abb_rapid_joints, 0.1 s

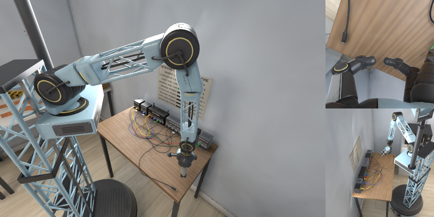R joints 22 64 7 110 12 5 -100, 614 -130 66, 6 11 -99, 35 93 12, 18, tips 0 -22 158, 30 125 157, 0 20 160, -30 124 157. Torso joints 769. Base. Camera 323 -640 881, 22 81 -55, 97 -23 5
MoveAbsJ [22.3,63.7,6.5,110.0,11.8,5.5,-100.3], vmax, fine, tool0;
g_MoveTo 18.5;
Set_thumb [0.0,-21.9,158.3];
Set_index [30.3,124.5,157.2];
Set_middle [0.0,19.9,160.0];
Set_ring [-30.3,124.3,157.1];
Set_torso [769.4];
Set_base [0.0,0.0,0.0];

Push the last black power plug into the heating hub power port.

MoveAbsJ [24.4,62.9,4.3,114.1,17.0,2.0,-93.7], vmax, fine, tool0;
g_MoveTo 18.6;
Set_thumb [0.0,-22.0,158.4];
Set_index [30.3,124.8,156.9];
Set_middle [0.0,19.6,159.8];
Set_ring [-30.3,124.6,156.8];
Set_base [0.1,0.0,0.0];
